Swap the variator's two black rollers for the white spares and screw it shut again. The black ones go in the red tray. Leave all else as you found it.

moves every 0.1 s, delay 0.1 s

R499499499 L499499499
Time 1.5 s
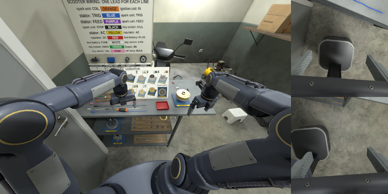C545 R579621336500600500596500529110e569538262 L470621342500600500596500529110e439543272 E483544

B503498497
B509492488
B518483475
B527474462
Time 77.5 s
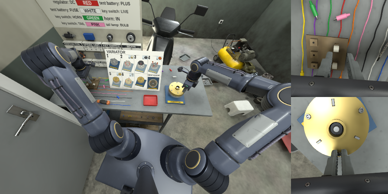C559 R572646348499600500558500582007e610566283 L393650375501600500502500400029e424554313 E517559

R502499499500437500500
R502499499500439500500e509515503
R502499499500438500500
R502499499500438500500
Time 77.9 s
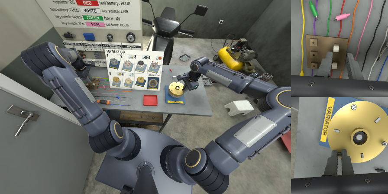C559 R572646348500600500462500592007e614572284 L394650375501600500502500400029e424554313 E517559

R502499499501437500500e507515503
R501500499501442500500
R501500499500463500500
R501500499500485500500
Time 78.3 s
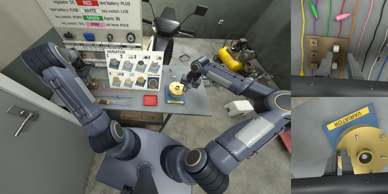C559 R572646348500600500404500530007e617578285 L394650376501600500502500400029e424554314 E517559

hold
hold
R501500499500501499529
hold
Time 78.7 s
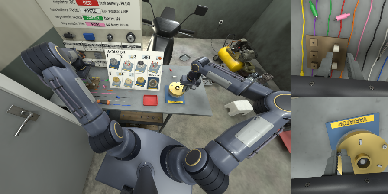C559 R572646348499600500401500516007e617579285 L394650376500600500502500400029e424554313 E517559

hold
hold
hold
hold
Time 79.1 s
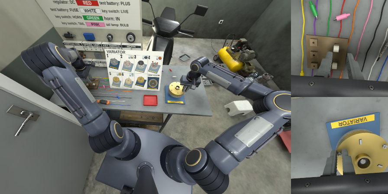C559 R572646348500600500401500517017e617579285 L394650376500600500502500400029e424554313 E517559

R500499499
hold
R500498499500500500510
R500492499
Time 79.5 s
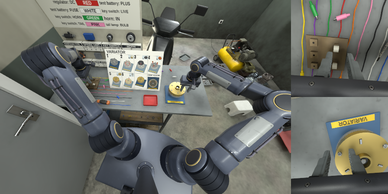C559 R572646348500600500402500517036e617578285 L393650376500600500502500400029e424554313 E517559

R499487500501502501500
R493488504501513501500e495497504
R486494508500526500500e489498512
R480498513500537500500e482497518
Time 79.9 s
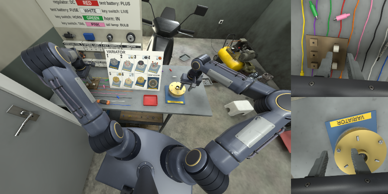C559 R571642349500600500403500524046e616577285 L393650376500600500502500400029e424554314 E517559

R478500515500542500500e480497519
R481503512500534500500
R488506506500522500500
R496509502500510500500
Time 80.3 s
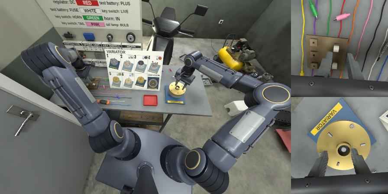C559 R562642355500600500428500570046e609576292 L394650375500600500502500400029e424554313 E517559

R499510500500503500493
R501507499
R501502498
hold
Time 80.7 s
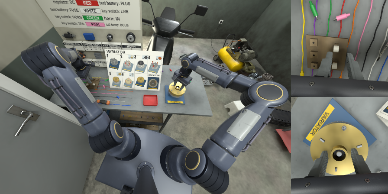C559 R561646356500600499435501576046e608577294 L393650375500600500502500400029e424554313 E517559

R500499499501500500493
R500499499
R501499499500500500493
hold
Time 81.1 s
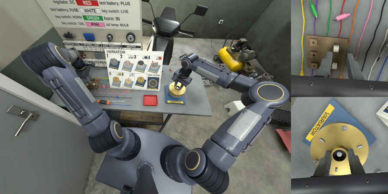C559 R561646356500600500435500576033e608577294 L393650375500600500502500400029e424554313 E517559

hold
R500498498500500500504
R500497498
R500496499
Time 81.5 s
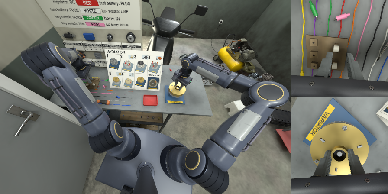C559 R561646356500600500435500576032e608577294 L393650375500600500502500400029e424554313 E517559

R501495499
hold
hold
hold
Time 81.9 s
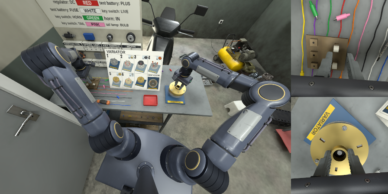C559 R561645356500600500435500576032e608576293 L393650375500600500502500400029e424554313 E517559

hold
R500499499
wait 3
R501492499
R501484499
R501478499
R502476498
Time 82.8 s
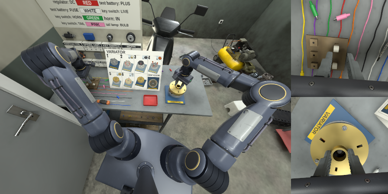C559 R561642356500600500435500576032e607575293 L393650375500600500502500400029e424554313 E517559

R505477496
R511480494e505495491
R522488489
R533497484
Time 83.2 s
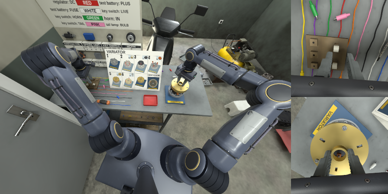C559 R563633355500600500434500576032e607571290 L394650375501600500502500400029e424554313 E517559

R541503480
R544506479
R545511478e523503470
R543517479
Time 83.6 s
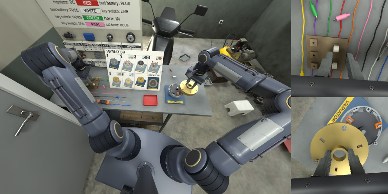C559 R576633349500600500435500576032e615569279 L393650375501600500502500400029e424554313 E517559

R539525481
R534531483
R527534486
R520532490
